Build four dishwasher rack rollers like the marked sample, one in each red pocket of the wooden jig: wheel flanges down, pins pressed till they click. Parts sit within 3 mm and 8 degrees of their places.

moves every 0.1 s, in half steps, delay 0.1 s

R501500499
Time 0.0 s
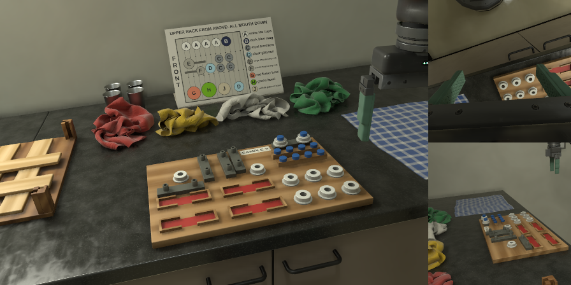C529 R566570367500600500400500503110e592473287

B503505500
B509516500
B517529500
B521537500
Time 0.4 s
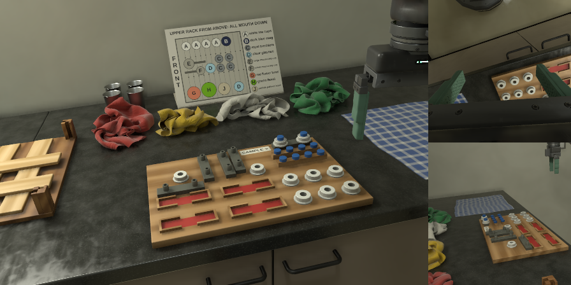C529 R562570369500600500400500503110e589473288

B520536499
B515526499
B507512500
hold
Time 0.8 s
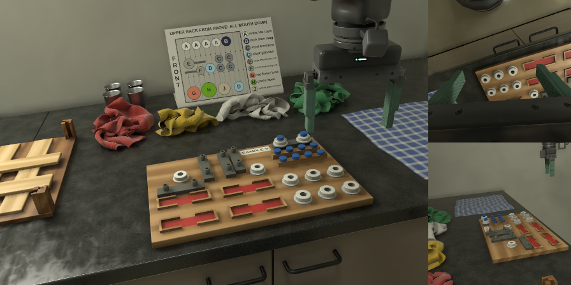C529 R548571378501600500400501503110e575474297

R506496495
hold
hold
hold
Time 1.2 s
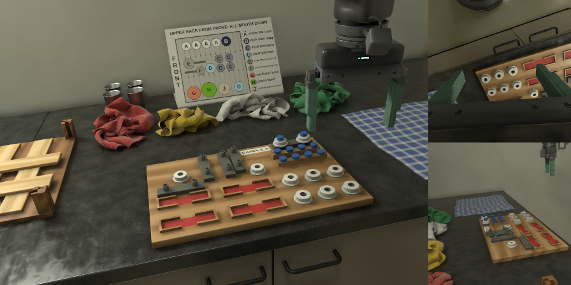C529 R549570377500600500400500503110e575473297

hold
hold
R484500515500498500460
R463500536500496500460
R437500562500494500460
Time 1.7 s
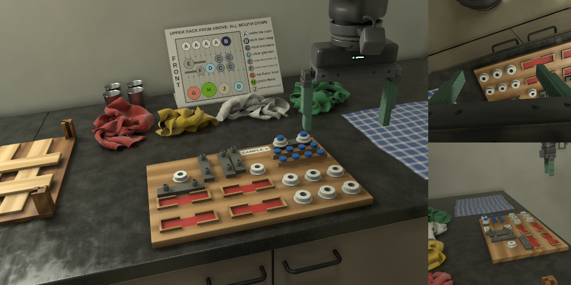C529 R546570379500600500400500502108e574474298

R419502580500492500460
R410512588501490501463
R407524588501490501500
R407540588501490501500
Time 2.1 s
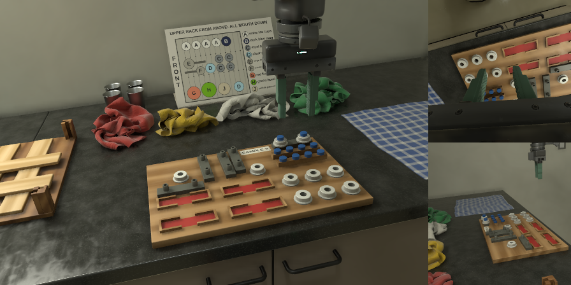C529 R529572397500600500400500496039e563478315

R409558590501490501500
R409578590501492501500
R409592587501492501500
R409596587501490501500
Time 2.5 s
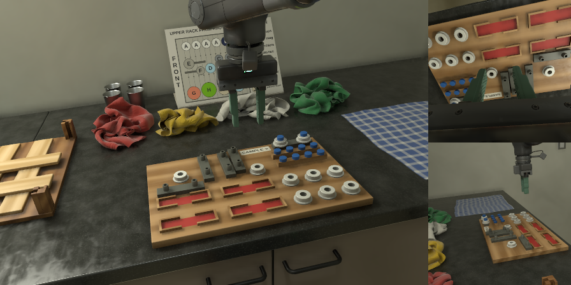C529 R509586417500600500401500489039e546490336

R410592588501490501500
R416578583501492501500
R428560570501492501500
R454538544
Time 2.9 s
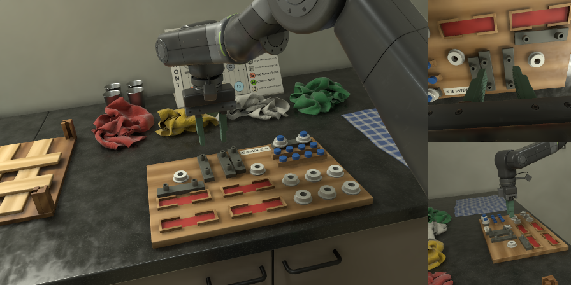C529 R490605435501600499402500483039e530513355

R479522521
R495506507
R500502500501498501500
hold
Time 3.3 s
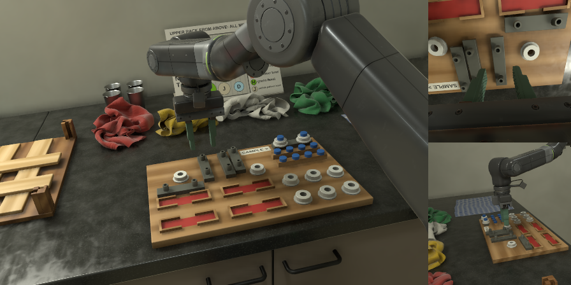C529 R485609440500600500402500481039e525524360

R503498497
R503504500
R501540510
R499576520
